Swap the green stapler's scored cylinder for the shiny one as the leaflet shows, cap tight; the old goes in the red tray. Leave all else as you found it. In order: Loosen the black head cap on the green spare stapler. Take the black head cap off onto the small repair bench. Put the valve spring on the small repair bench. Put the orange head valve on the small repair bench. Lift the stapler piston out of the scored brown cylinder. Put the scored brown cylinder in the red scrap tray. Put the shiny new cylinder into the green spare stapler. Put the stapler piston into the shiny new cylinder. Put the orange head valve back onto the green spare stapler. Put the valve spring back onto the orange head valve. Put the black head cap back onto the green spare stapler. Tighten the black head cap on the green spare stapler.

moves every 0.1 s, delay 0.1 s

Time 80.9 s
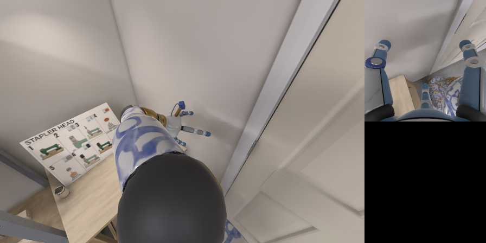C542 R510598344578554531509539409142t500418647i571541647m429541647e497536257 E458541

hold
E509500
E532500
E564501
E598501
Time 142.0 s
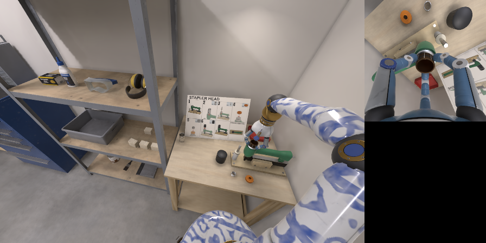C542 R594637357500600500469500595036t500474646i522513646m477513646e584552280 E518542

R500491500
R500481500
R500472500t500514494e497496495
R501469500e497496496
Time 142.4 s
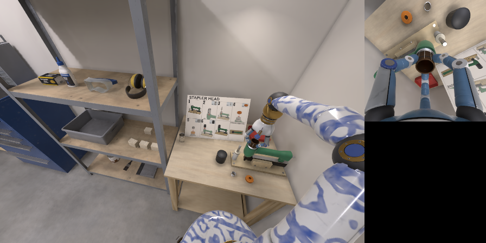C542 R594631357500600500468500595034t500475646i522512646m478512646e583551278 E518542

R503471503500499499500e497498499
R506477507501497498500
R514488515503493496500
R521497522505489495500
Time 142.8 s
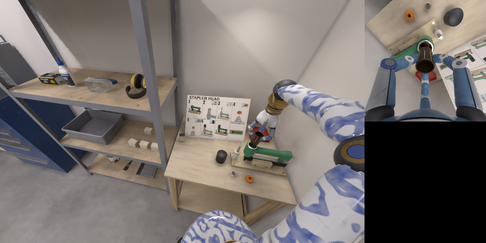C542 R596620359502600502465499594034t500475646i522512646m478512646e583551279 E518542

R527502528506487493500
R530503531507486492500
R530504532508485492500
R529505532508485491500
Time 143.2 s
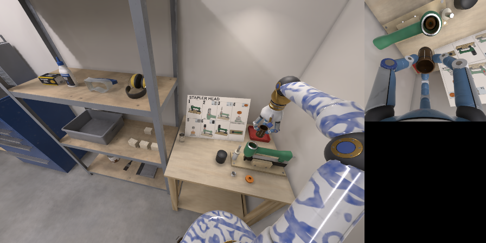C542 R607621372510599511448495585034t500475646i522512646m478512646e587557286 E518542

R528508530508485491500
R526511528508486491500
R525514525509485491500
R523517524508485492500
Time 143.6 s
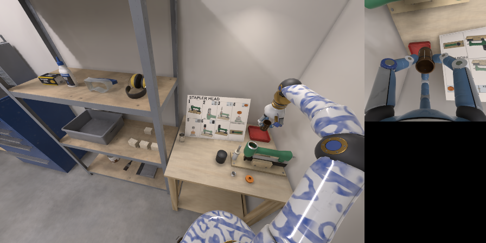C542 R619624385517595525430494571034t500475646i522512646m478512646e590564290 E518542

R521521522507488493500
R519525522506491494500e514520508
R518533521
R517541520502498499500
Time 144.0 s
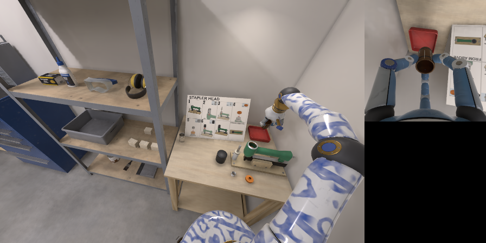C542 R628634394520591536419495558034t500475646i521512646m478512646e596573295 E518542

R513544517i481490490m520491490
R509541512
R506533508
R503523505
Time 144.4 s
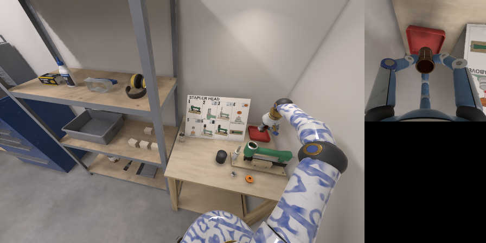C542 R633652401520591536418495557034t500475646i522513646m478513646e597585301 E518542

R501512501
hold
hold
hold
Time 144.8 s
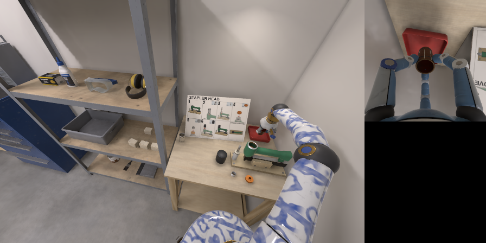C542 R633656402520591537418495558034t500475646i522513646m478513646e598586302 E518542

R500510500
R500520500
R500522500
R500518500
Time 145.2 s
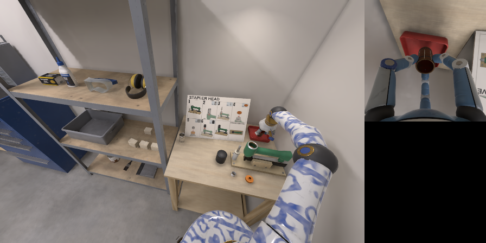C542 R633663402520591537418495558034t500475646i522513646m478513646e598589302 E518542

R500514500
R499511500t500511496i485492494m515493494
R499506500t500504499i495497498m505497498
Rt500499500i501500500m499500500
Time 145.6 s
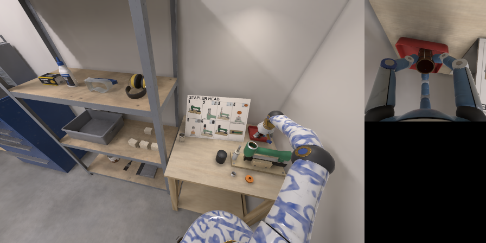C542 R633667402521591537418495558034t500475646i522513646m478513646e599590303 E518542

Rt500499500i501501500m499501500
Rt500498500i501501500m499501500
Rt500498500i502501500m499501500
Rt500497500m499501500
Rt500498500
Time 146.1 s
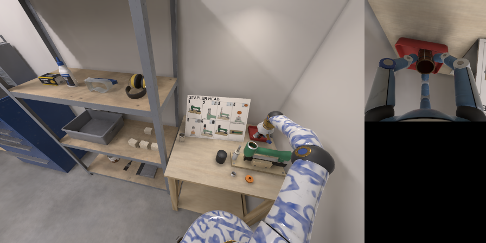C542 R633668402521591537418495558040t500472646i524514646m475514646e599590303 E518542

Ri501501500
Rt500499500i501501500m499500500
Rt500497500i503502500m497501500
R501500501t500495500i504502500m496502500
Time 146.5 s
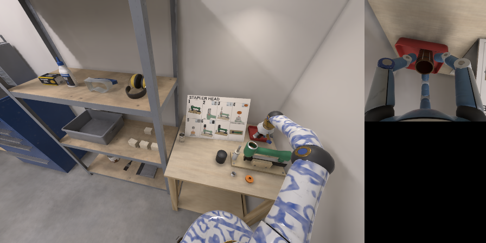C542 R633667402521591537418495558044t500470646i526515646m474515646e599590303 E518542

R502500503t500497500i503501500
R503500504t500495500i505502500m495503500
R503501505i503502500m497502500
R503502505t500494500i506503500m495503500
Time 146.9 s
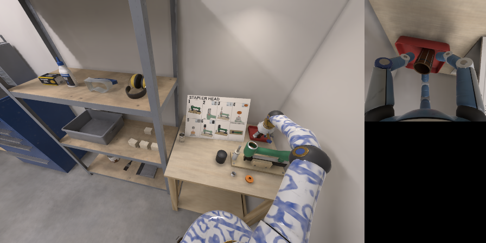C542 R634668403520591537418495558055t500465646i530517646m469518646e598593305 E518542

R503501505t500497500i503502500m498501500
R502500504t500496500i504502500m496502500
R502500503
R501500502i502501500
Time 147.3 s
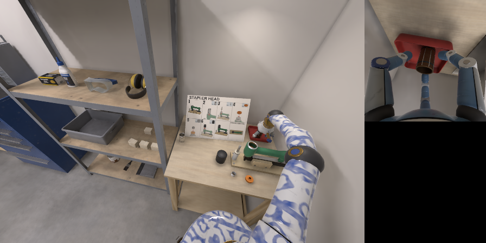C542 R635668405520591537418495558062t500461646i534520646m466519646e597595306 E518542

hold
hold
hold
R500488500
R499476498
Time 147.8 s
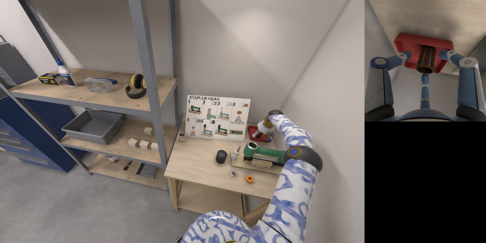C542 R635668405520591537418495558065t500459646i535520646m465520646e597596307 E518542

R495467490
R489465482e504463478
R480462477e501457473
R472463476499499500500
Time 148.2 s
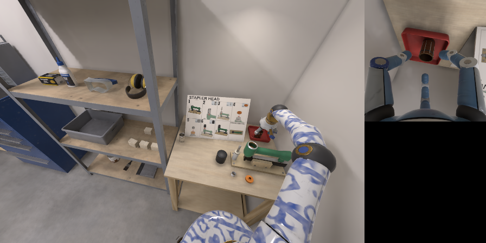C542 R632654400521590537418495558065t500459646i535520646m465520646e598581298 E518542

R463470480497497501500
R455478487495494502500
R449488495494493502500
R446494499494493502500
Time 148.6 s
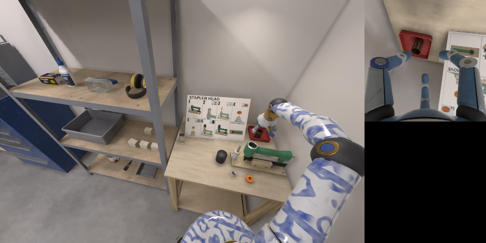C542 R616642393518592535415497553065t500459646i535520646m465520646e592567293 E518542

R446499502494493502500
R446500503494492502500e486498510
R446500504494492502500e486500512
R446500503494493501500e484501513
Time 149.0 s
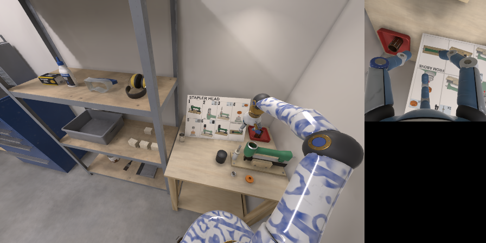C542 R592642393513595529410499544065t500459646i535520646m465520646e585565297 E518542

R446500503495493501500
R447500503495493502500
R447499503495493502500
R447500504494493501500t500502500i498499500m502499500
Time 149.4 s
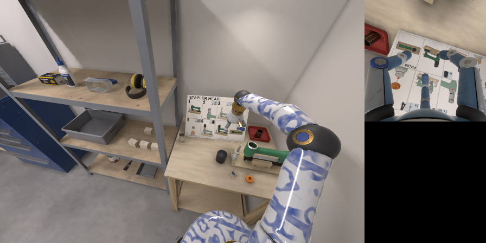C542 R569642394509597523406501534065t500459646i535520646m465520646e577566302 E518542

R446500504494493501500t500504500i496498500m504498500
R446500504495493502500
R447500503495493502500t500501500i499500500m501500500
R447500503495493501500t500504499i494497499m506497499
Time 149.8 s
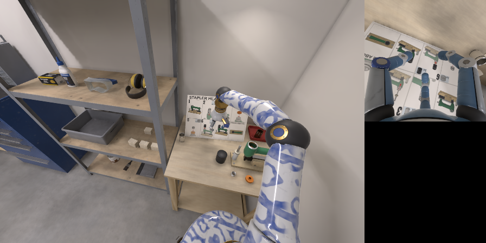C542 R546642395505599515403501524058t500463646i532519646m468519646e566570310 E518542

R447500503495493501500t500501500i498499500m501499500e472517519
R446500503495493501500t500504500i494496499m506497499
R447501504495493501500t500510498i487493496m512493496
R447503504495493502500t500501500i498499500m502499500
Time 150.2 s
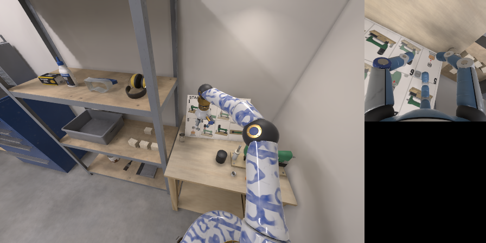C542 R523642396503600508401502514051t500466646i528516646m471517646e551578318 E518542

R450511503495492502500t500498501i504502502m496502502
R454519503495492501500i508504503
R464530502497495500500t500497501m495503501
R477537501499498500500i502501500
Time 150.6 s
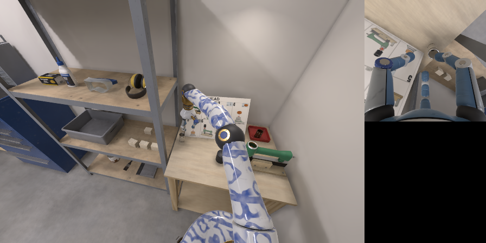C542 R504646397500600501400500504050t500466646i528516647m471516647e537588323 E518542

R489533501
R495524501
R499512500
hold
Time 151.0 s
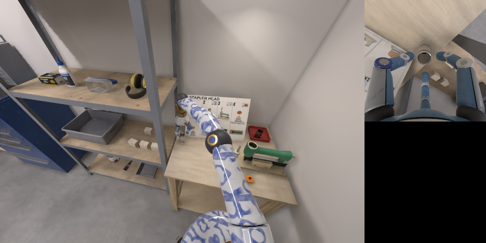C542 R498660397501600500400501502054t500465647i530517647m469518646e533596324 E518542

hold
hold
hold
R501505503
R501510505
